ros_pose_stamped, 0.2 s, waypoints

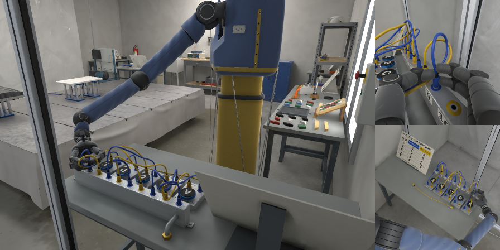R 825 -656 109, 80 59 -11, 58 -81 -7, 3, tips 0 -16 159, 15 5 160, -15 14 160. Base. Camera 1641 -108 605, -93 -15 -34, -16 99 0
pose: {position: {x: 0.8252, y: -0.6563, z: 0.1095}, orientation: {x: -0.716, y: -0.207, z: -0.627, w: 0.228}}
gripper: {position: 0.0027}
thumb: {thumb_x: 0.0000, thumb_y: -0.0159, thumb_z: 0.1592}
index: {index_x: 0.0152, index_y: 0.0052, index_z: 0.1598}
middle: {middle_x: -0.0152, middle_y: 0.0135, middle_z: 0.1601}
base: {forward: 0.0000, left: 0.0000, turn_left: 0.000}

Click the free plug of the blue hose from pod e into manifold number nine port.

pose: {position: {x: 0.8247, y: -0.6547, z: 0.0954}, orientation: {x: -0.716, y: -0.206, z: -0.627, w: 0.227}}
gripper: {position: 0.0000}
thumb: {thumb_x: 0.0000, thumb_y: -0.0058, thumb_z: 0.1540}
index: {index_x: 0.0152, index_y: -0.0016, index_z: 0.1565}
middle: {middle_x: -0.0152, middle_y: 0.0060, middle_z: 0.1563}
base: {forward: 0.0004, left: 0.0003, turn_left: 0.000}
